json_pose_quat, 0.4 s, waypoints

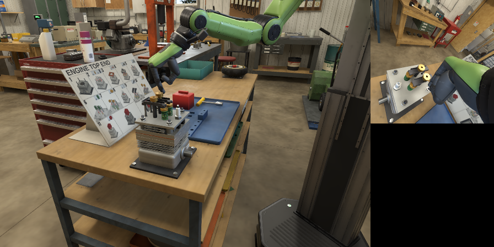R 660 -258 1038, 0 0 -100, 96 -27 0, 0, tips 21 44 80, 17 48 124, 6 43 75, -10 40 66. Base. Camera 969 365 1240, -48 -77 -42, -85 53 -1
{"arm": {"position": [0.660, -0.258, 1.038], "rotation": [0.002, -0.797, -0.604, -0.001], "gripper": 0.000, "thumb": [0.021, 0.044, 0.080], "index": [0.017, 0.048, 0.124], "middle": [0.006, 0.043, 0.075], "ring": [-0.010, 0.040, 0.066]}, "base": [0.000, 0.000, 0.000]}

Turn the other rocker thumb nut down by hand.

{"arm": {"position": [0.671, -0.251, 1.036], "rotation": [0.003, -0.791, -0.612, 0.000], "thumb": [0.021, 0.044, 0.081], "index": [0.017, 0.046, 0.124]}, "base": [0.000, 0.000, -0.001]}
